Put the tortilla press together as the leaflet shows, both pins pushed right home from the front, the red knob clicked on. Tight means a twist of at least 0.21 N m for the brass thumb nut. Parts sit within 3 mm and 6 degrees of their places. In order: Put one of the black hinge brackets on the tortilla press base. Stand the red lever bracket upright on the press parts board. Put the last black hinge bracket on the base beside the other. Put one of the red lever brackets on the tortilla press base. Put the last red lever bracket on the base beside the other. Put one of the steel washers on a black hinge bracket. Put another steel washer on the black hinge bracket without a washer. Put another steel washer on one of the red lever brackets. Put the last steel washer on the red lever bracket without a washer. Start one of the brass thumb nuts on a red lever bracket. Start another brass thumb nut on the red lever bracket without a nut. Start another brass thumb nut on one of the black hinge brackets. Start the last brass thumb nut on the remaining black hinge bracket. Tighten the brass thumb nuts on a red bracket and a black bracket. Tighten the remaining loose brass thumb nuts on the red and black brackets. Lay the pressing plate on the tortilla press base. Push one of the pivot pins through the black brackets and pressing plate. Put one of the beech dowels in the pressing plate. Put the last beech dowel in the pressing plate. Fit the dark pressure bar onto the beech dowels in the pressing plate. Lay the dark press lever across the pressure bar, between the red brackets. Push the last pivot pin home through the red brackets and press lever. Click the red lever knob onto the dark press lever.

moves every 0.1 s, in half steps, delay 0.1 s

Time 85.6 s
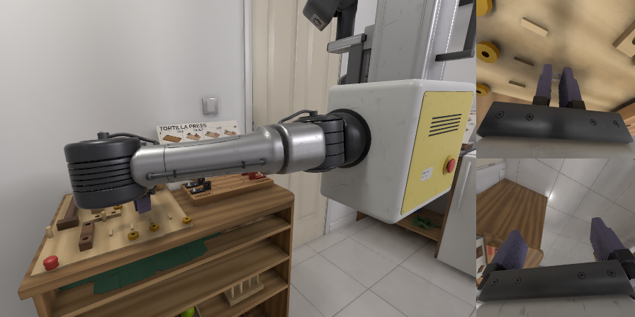C514 R627529515500600500591500459094e701508491 L424583410500600500428500569015e450526332

L592464565e488488541
L597466567
L599470566
L600472568
L600474568
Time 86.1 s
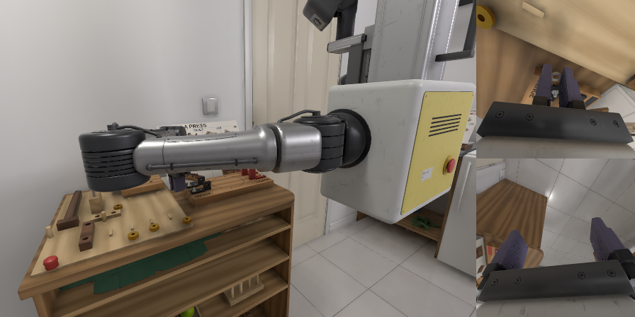C514 R628529516500600500591500459094e701508491 L449574428500600500428500569015e447524344

L601476570500502500500e493490586
L600476568e496488594
L600478568e504490597
Re500502500 L600480568e511490603
L601482570e516490607
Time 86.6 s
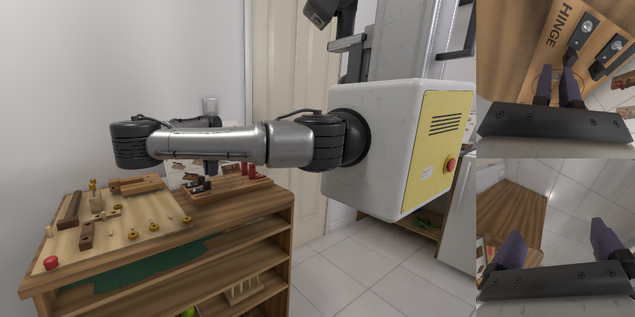C514 R628529516500600500591500459094e701508491 L474568445499600500428500570015e446522368

Re500504500 L600484568e525490608
L602484569e532492608
L602486567e540494607
L602488569e548492606
L601496570e555492601
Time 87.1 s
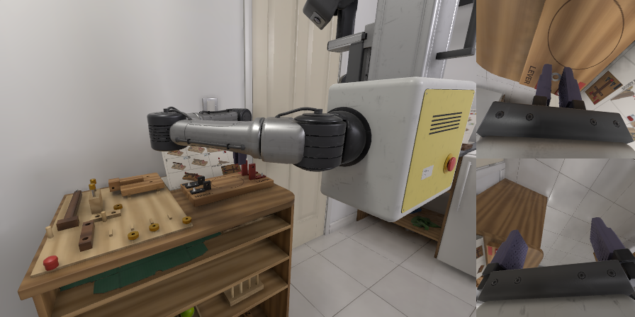C514 R628529516500600500591500459094e701508491 L504563466499600500429500570015e453520398

L594500564
L580508555502502499500
L556520538
L535532523
L514544509
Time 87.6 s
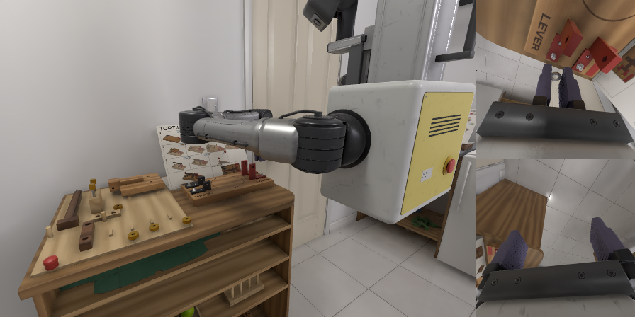C514 R628529516500600500591500459094e701508491 L525566481500600500429500571015e467520421

L503550501
L499546498
L498538501
L498522501
hold
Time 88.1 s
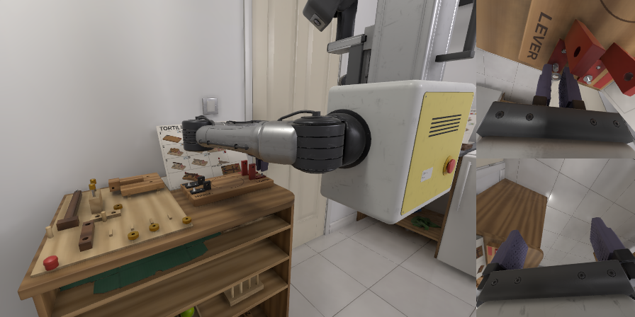C514 R628529516500600500591500459094e701508491 L526577481500600500429500571015e468527423

hold
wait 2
L500508500
L500516500
L502516499
L502512499
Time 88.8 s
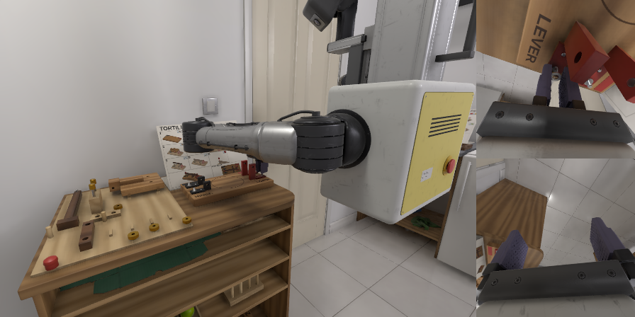C514 R628529516500600500591500459094e701509491 L525579481500600500429500571015e468528423

L500506500
hold
hold
hold
L500510500
L500518500e503504503
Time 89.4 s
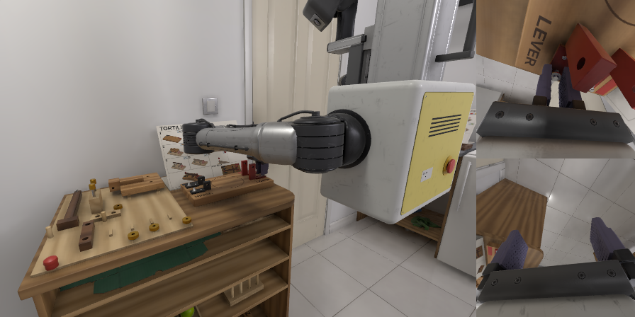C514 R628529516500600500591500459094e701509491 L526581481500600500429500571015e469529423

Le500500500
L500502500498500501510
hold
L500502500500500500500
hold
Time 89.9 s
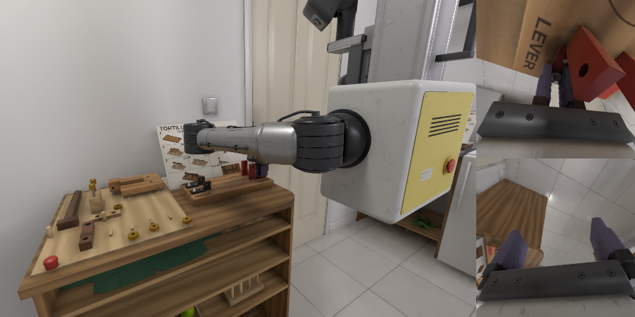C514 R628529516500600500591500459094e701508491 L526583481500600499429500571018e469529423

L500498500
L500474500
L500446500
L497426499
L497418497
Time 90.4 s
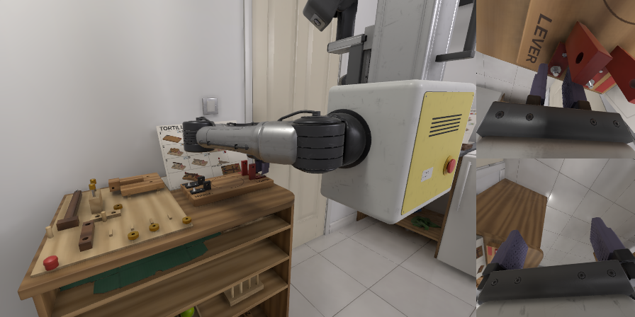C514 R628529516500600500591500459094e701508491 L526577481500600500429500571025e469527423

L490430487500498500500
L479448474500496500500
L460468453500494500500e465480454
L444486434500490500519e448486428
L432502419497484499500e441498409
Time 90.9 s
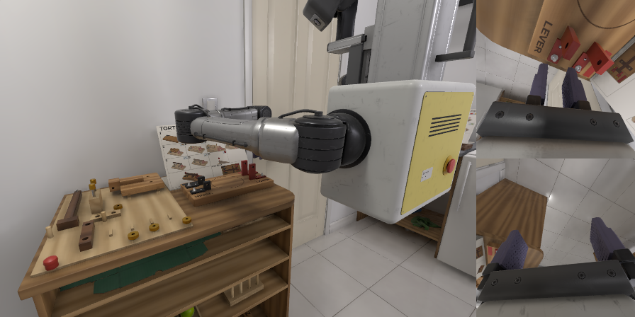C514 R628529516500600500591500459094e701508491 L521561475500600500427499569025e464518417

L426514411497482499500e443510400
L425522409500482500500e449512391
L425526409500480500500
L426528411498478501500
L426530411498478501500
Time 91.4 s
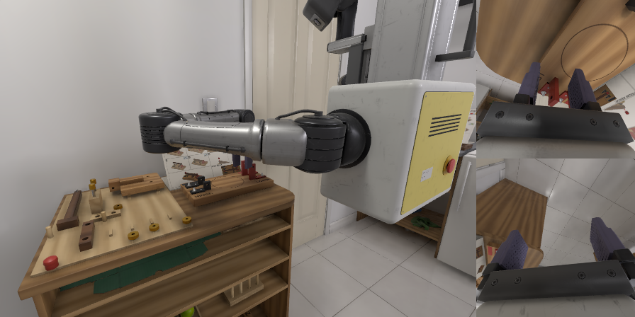C514 R628529516500600500591500459094e701509491 L502564451500600500417500556044e450520388

L426532411500478500500
L426532411500478500500
L426532411498480501500
L424530412498480501500
L424528412500482500500
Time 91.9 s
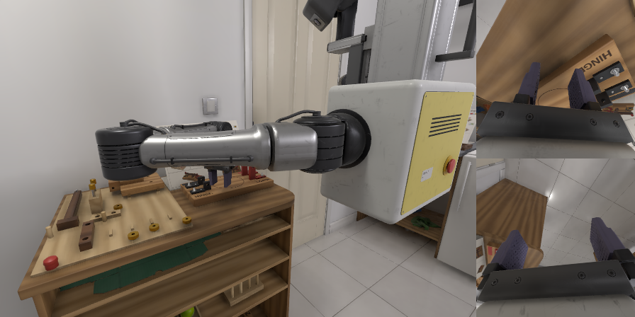C514 R628529515500600500591500459094e701508491 L482573427500600500407500537044e446525353

L427524413500484500500
L434518419498488501500
L442514428500492500500
L456508449500496500500
L472502466
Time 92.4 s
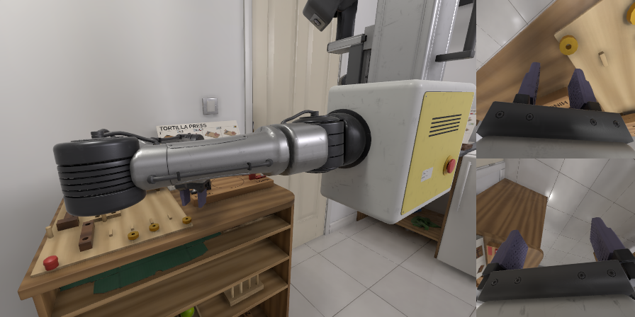C514 R628529516500600500591500459094e701508491 L463579404500600500403500525044e454525323

L486500486
L497500497
hold
L500500500
L500504500
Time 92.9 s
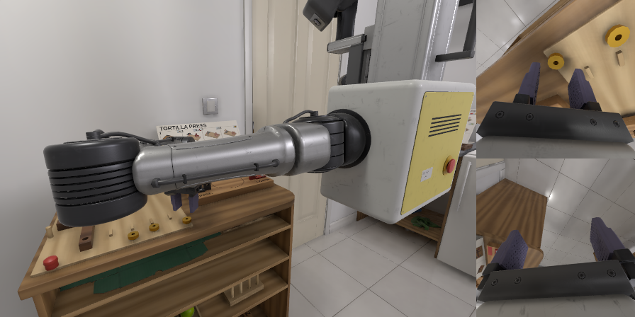C514 R628529516500600500591500459094e701508491 L460579399500600500403500524044e456524318

L500518500
L500532500
L501536502
L500532500
L500526500
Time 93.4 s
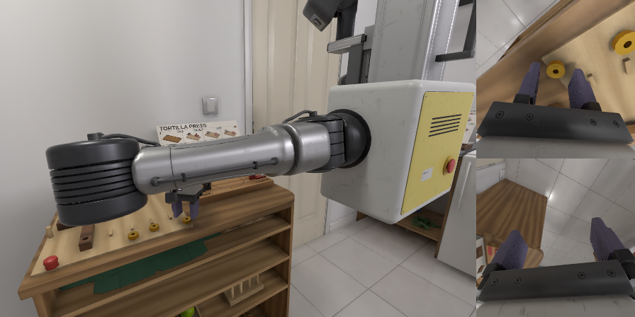C514 R628529516500600500591500459094e701508491 L460586400500600500403500524044e456525319

L500520500
hold
L500504500
L500500500500500500460
L500500500500500500460
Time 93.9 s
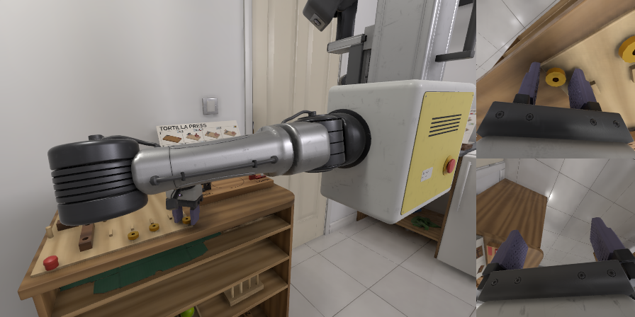C514 R628529516500600500591500459094e701508491 L460589399500600500403500524044e455525320

L500500500500500500460
hold
L500500500500500500463
hold
hold
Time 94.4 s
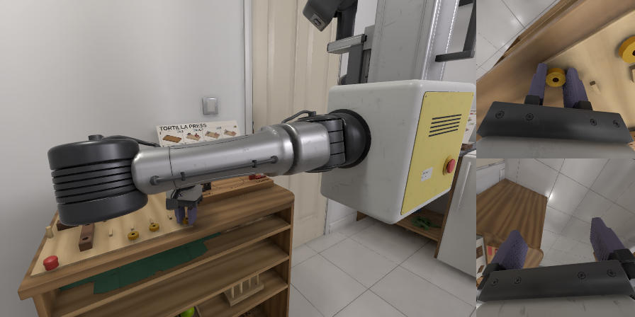C514 R628529516500600500591500459094e701508491 L460589399500600500403500524027e455525320

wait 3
L501478504
L506458510500498500500
L519448533500488500500
L536448559500478500500
Re498500501 L549450582500462500500e467494590
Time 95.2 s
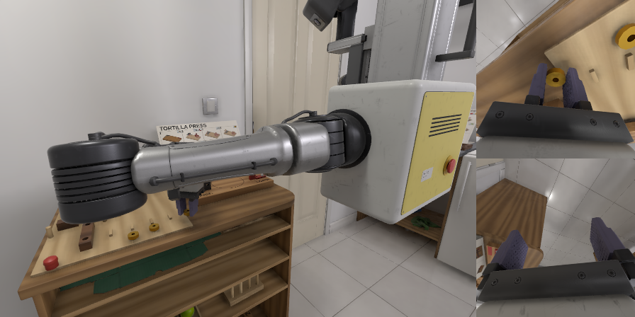C514 R628529515500600500591500459094e701508491 L462582403500600500402500521027e454525322

L559452595500448500500
L560454599500438500500
L563460600500432500500
L563464600500426500500
L566466601502422499500
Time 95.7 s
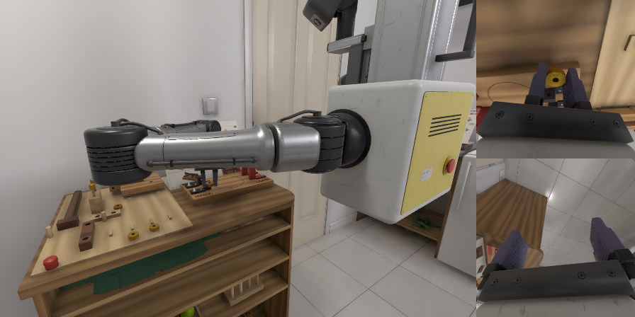C514 R628529516500600500591500459094e701508491 L476569428500600499404500472027e446523352

L564470602502420499500e512478629
L564472604500420500500
L564476604500420500500
L566480603502422499500
L566486603503424501500
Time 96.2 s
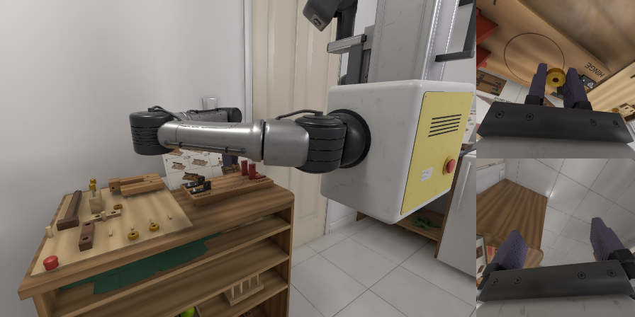C514 R627529516500600500591500459094e701509491 L492562453500600499442499418027e449518387

L565490605503428501500
L565500605502434499500e560494603
L563510600502442499500e566494597
L553526585501454502500
L539540566501466502500
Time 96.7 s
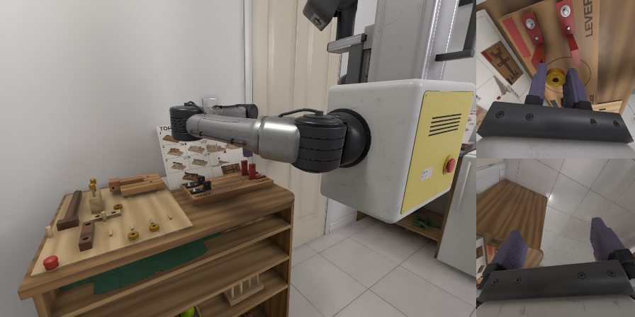C514 R628529516500600500591500459094e701508491 L511560484500600499511499401027e464516417

L525552542502482499500
L513560523
L501554508
L499542503
L498522501
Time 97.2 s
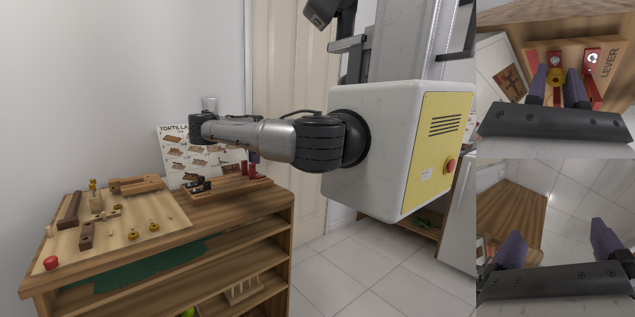C514 R628529516500600500591500459094e701508491 L518573495500600500526500403027e472523427

hold
hold
L497500499
hold
L500506500
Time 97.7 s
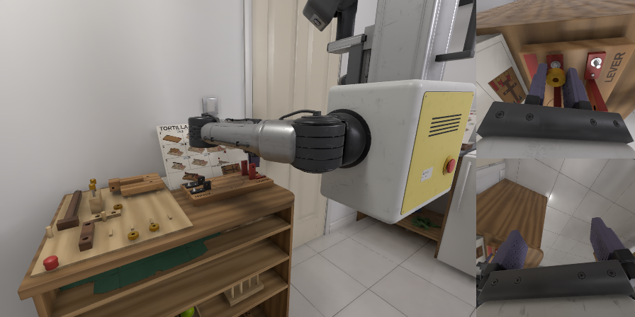C514 R628529516500600500591500459094e701508491 L518576495500600500526500403027e472525427

L500516500
L500520500
L499518498
L499512498
L500506500
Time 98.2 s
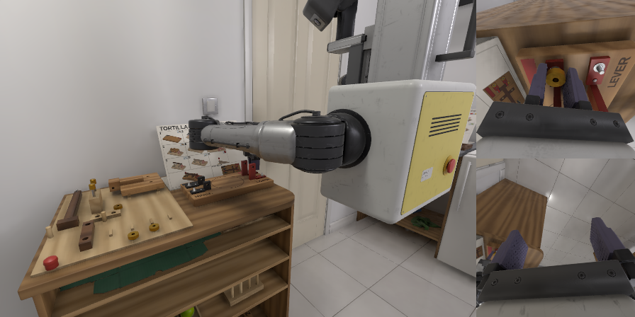C514 R628529516500600500591500459094e701508491 L518580495500600500526500403027e472527427

hold
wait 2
L500504500500544500500e500496500
L500504500500590500500
L500504500500606500500
L500504500500608500500e500498500
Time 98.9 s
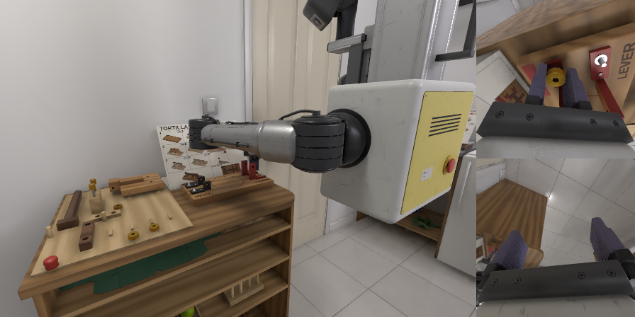C514 R628529516500600500591500459094e701508491 L518580495500600500494500400027e472527427

L500504500500608500500
L500504500500610500500
L500502500500610500500e500498500
L500502500500610500500
L500502500500608500500
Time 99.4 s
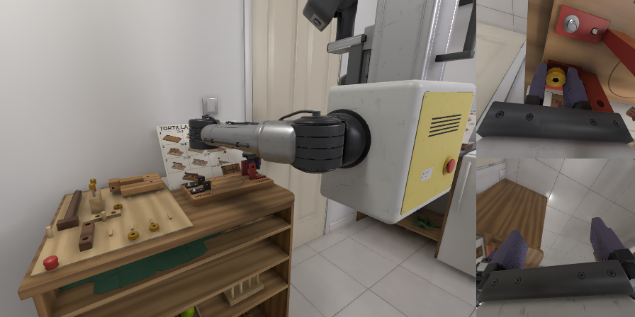C514 R628529516500600500591500459094e701509491 L518580495500600500412500452027e473526427

L500502500500608500500e500496500
L500502500500608500500
L500502500500608500500
L500502500500608500500
L500502500500608500500e500496500
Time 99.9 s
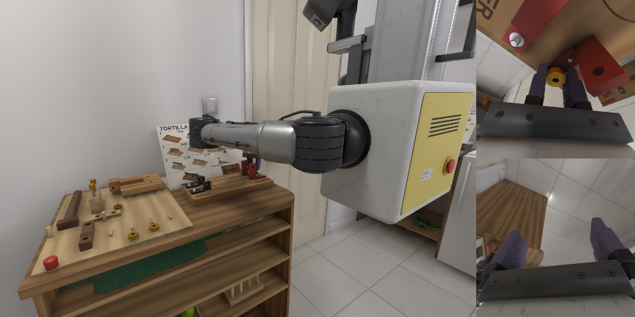C514 R628529516500600500591500459094e701509491 L518580495500600500413500550027e473526427

L500502500500608500500
L500502500500608500500
L500502500500608500500
L500502500500606500500e500498500
L500502500500606500500
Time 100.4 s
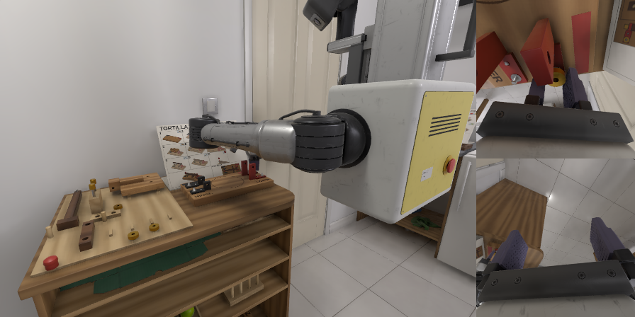C514 R628529516500600500591500459094e701508491 L518580495500600500487500599027e473526427

L500502500500608500500
L500502500500608500500e501496502
L500502500500606500500
L500502500500608500500
L500502500500602500510
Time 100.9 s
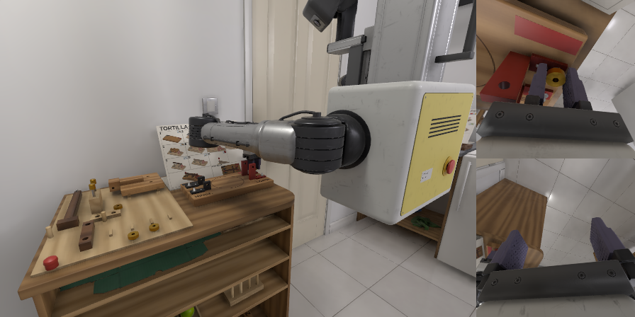C514 R628529516500600500591500459094e701509491 L518580495500600500577500564027e472525427

L500502500500566500508
L500502500500526500500
hold
hold
hold
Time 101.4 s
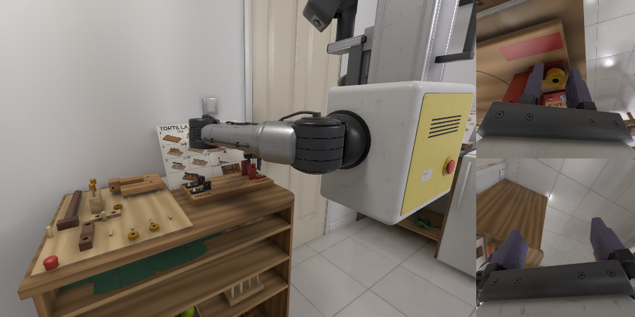C514 R628529516500600500591500459094e701509491 L518580495500600500600500509035e472526427

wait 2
L500474500e498476501
L500448500e500462500
L498436501e500464500
L497438497
L490446487
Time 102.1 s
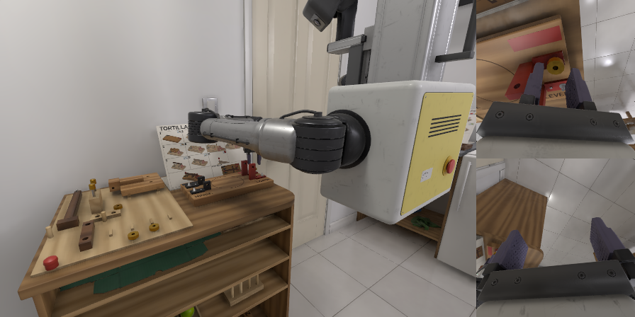C514 R628529516500600500591500459094e701509491 L517571495500600500600500509035e472520427

L478464472498496501500
L458480448500472500500
L440494423500444500509
L428504410500424500500e434496408
L427508408498412501500e441494405
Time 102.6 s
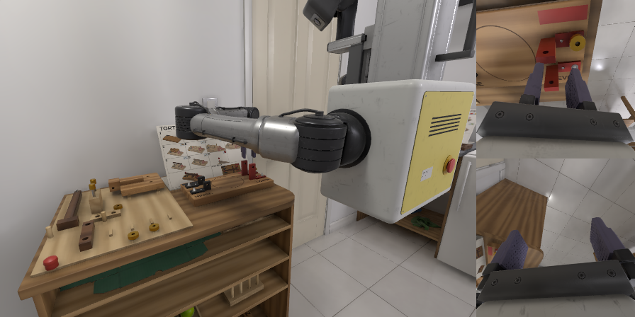C514 R628529516500600500591500459094e701508491 L511563486500600501597500524035e463516416

L431510411497406499500e449498404
L434514414499404498500
L436512420500404500500
L440514423498404501500
L443514426498406501500
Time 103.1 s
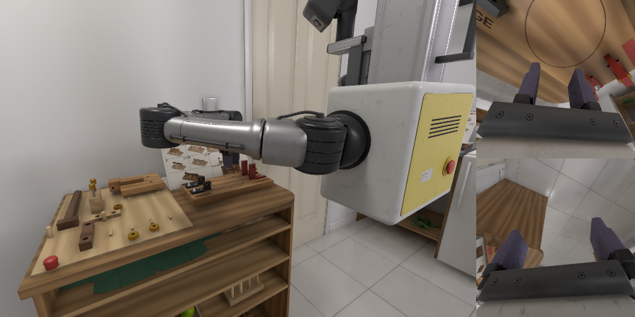C514 R628529515500600500591500459094e701509491 L491565460500600501539499592044e450517389

L444514428500406500500e481504409
L444514428500404500500e486506411
Re500498500 L444514428500404500500e492508409
L442516428500406500500e497510411
L441516427497406499500e502510407
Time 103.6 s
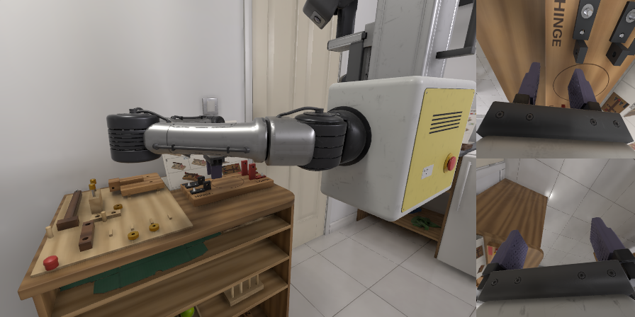C514 R628529516500600500591500459094e701508491 L476569440500600501452499588044e446519364

L443514426499406498500
L440518425500404500500
L436516420498404501500
L435518416498406501500
L431520411500408500500
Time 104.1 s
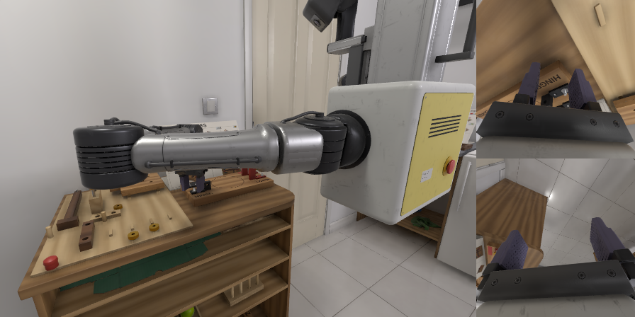C514 R628529516500600500591500459094e701509491 L459573419500600500401500517044e449522338

L427520408500414500500
L431518413500434500500
L440516425498458501500
L456512444498480501500
L471508464
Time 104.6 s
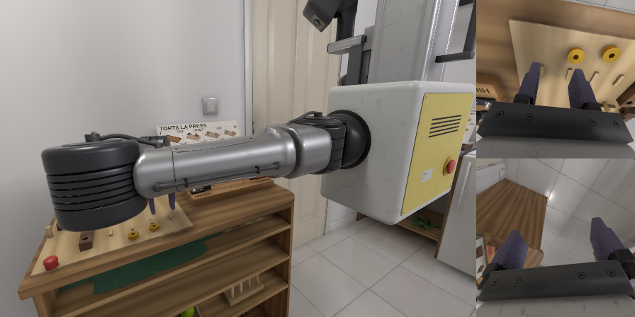C514 R628529515500600500591500459094e701509491 L443578397501600500412501453044e457525316

L485502484
L496500495
hold
hold
L501518502
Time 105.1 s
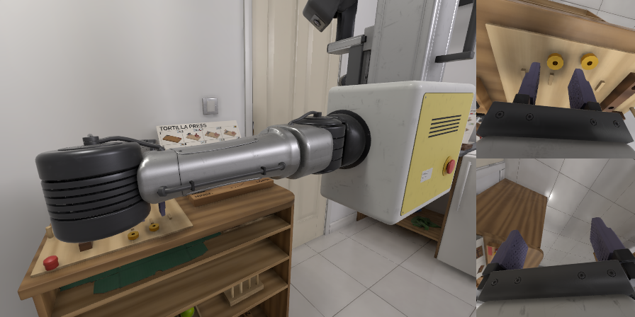C514 R628529516500600500591500459094e701509491 L438579390500600500414500448044e460525312

L501534502
L501538502
L500532500
L499526498
L499520498
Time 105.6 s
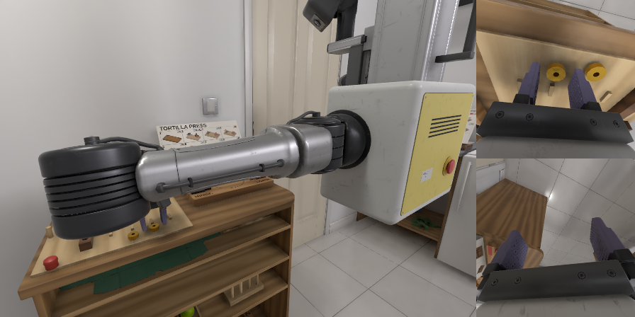C514 R628529516500600500591500459094e701509491 L438587391500600500414500449044e459525313

L500510500
hold
hold
L500500500501500502460
L500500500501500502460
L500500500500500500460
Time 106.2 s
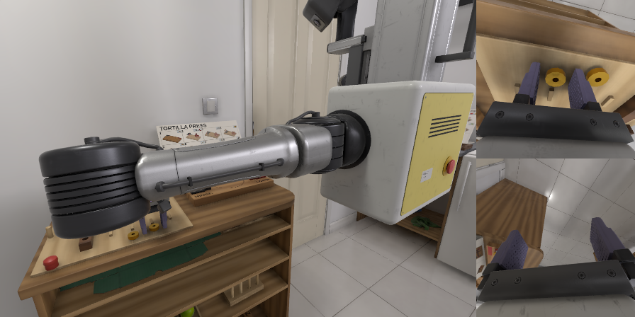C514 R628529516500600500591500459094e701509491 L438589391500600500414500449044e459525314

hold
L500500500500500500466
hold
hold
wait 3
L502484499
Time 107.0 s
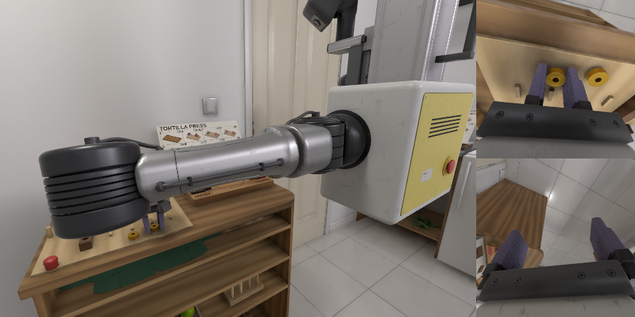C514 R628529516500600500591500459094e701509491 L438589391500600500414500449027e459525314

L506470500
L525468499500498500500
L549474500500496500500
L578476517500488500500
L598478537499478498500
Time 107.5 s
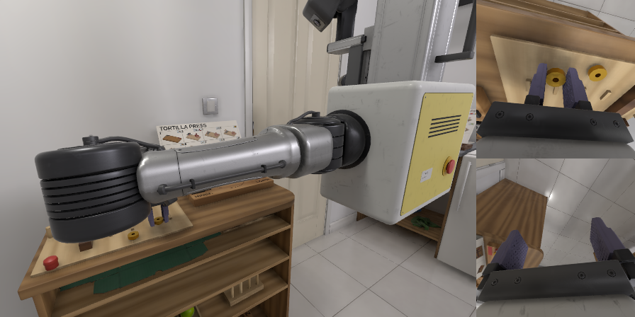C514 R627529516500600500591500459094e701509491 L442584390499600500415499448027e460525311

L605482553499472498500
L604486562501468497500
L603490565502464499500e460496584
Re501494497 L602492567500462500500e459490604
L599494573500460500500
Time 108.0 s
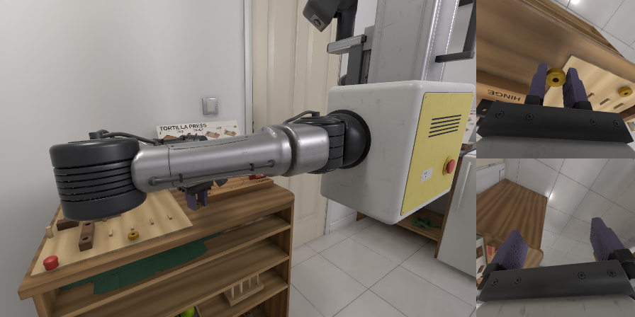C514 R628529516500600500591500459094e701508491 L468579403500600500430500429027e453524325

L595494577499458498500
L596494580501456497500
L594494581502456499500
L593496584502458499500
L590498587499458498500e516494651
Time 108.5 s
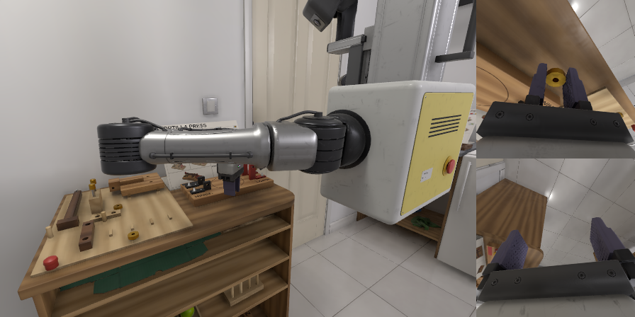C514 R627529516500600500591500459094e701508491 L496577425499600500466500406027e446523362

Re501504502 L586498589500458500500e533492644
L582496593502460499500e543496638
L579498596502462499500e550504627
L571498599502464499500e556504615
L560500603502468499500e559498601
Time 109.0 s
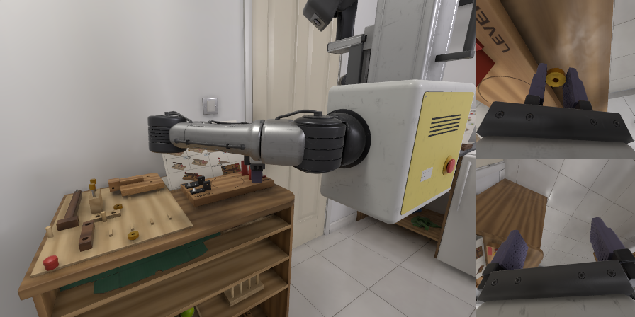C514 R628529516500600500591500459094e701509492 L519576450500600500503500400027e454522400

L546498606502472499500e558502587
L524500598500480500500e550506566
L503498585502488499500e534502543
L486500562e519502521
L479500540e508502510
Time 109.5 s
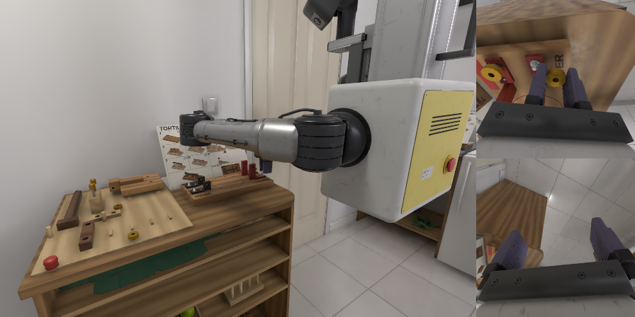C514 R628529516500600500591500459094e701508491 L529576476500600499525499403027e468522422

L486500518500500500500e503498503
L494500507
hold
hold
L498510501
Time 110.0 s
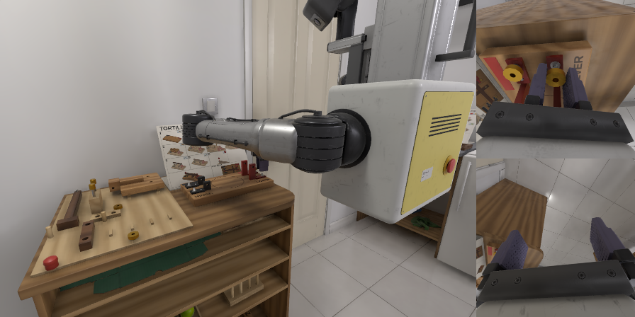C514 R628529516500600500591500459094e701508491 L526576481500600500526500403027e469522423

L498518501
L500520500
L502516499
hold
L500504500
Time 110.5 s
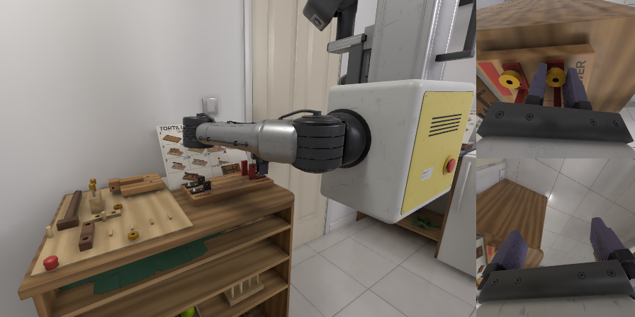C514 R628529516500600500591500459094e701508491 L526580481500600500526500403027e469525423

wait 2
L500504500501544502500
L500504500500590500500
L500504500500608500500e500498500
L500504500500608500500
L500504500500608500500
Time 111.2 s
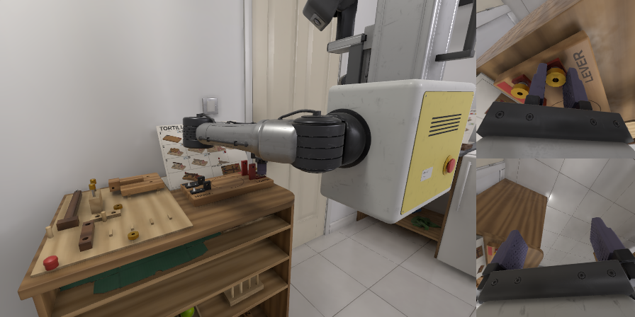C514 R628529516500600500591500459094e701508491 L526580481500600500474500403027e469524423

L500502500500608500500e501496502
L500502500500610500500
L500502500500610500500
L500502500500608500500e500498500
L500502500500608500500
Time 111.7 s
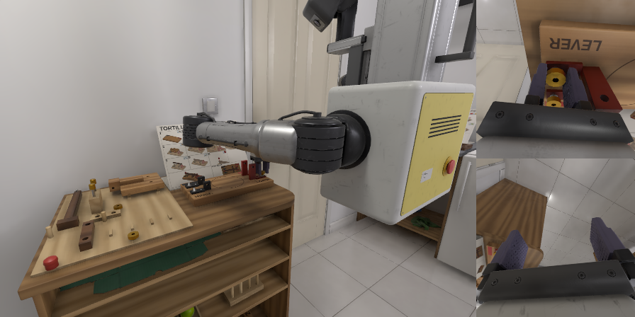C514 R628529515500600500591500459094e701509491 L526580481500600500408500462027e469524423

L500502500500608500500
L500502500500608500500e498496501
L500502500500608500500
L500502500500608500500
L500502500500606500500
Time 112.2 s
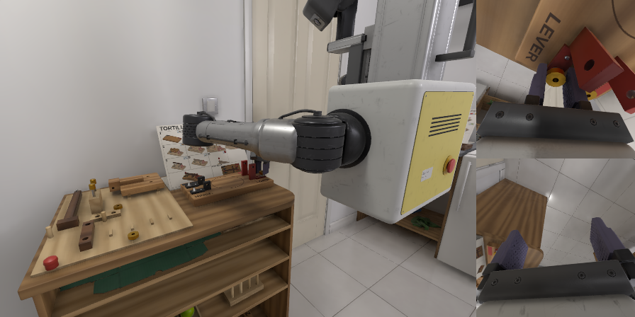C514 R628529516500600500591500459094e701508491 L526580481500600500425500567027e469523423

L500502500500608500500e501498502
L500502500500608500500
L500502500500608500500
L500502500500608500500e501500502
L500502500500608500500
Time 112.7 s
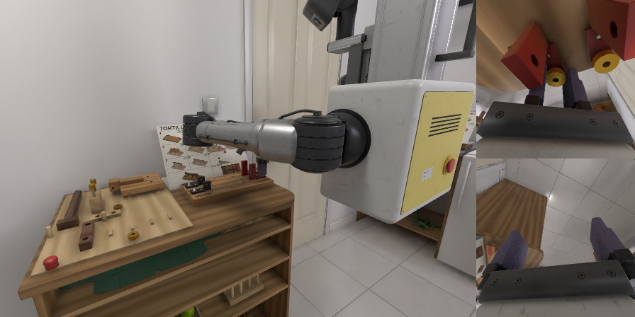C514 R628529516500600500591500459094e701508491 L526580481500600500506500600027e469523423

L500502500500608500500
L500502500500608500500e501498502
L500502500500608500500
L500502500500602500510
L500502500500564500508
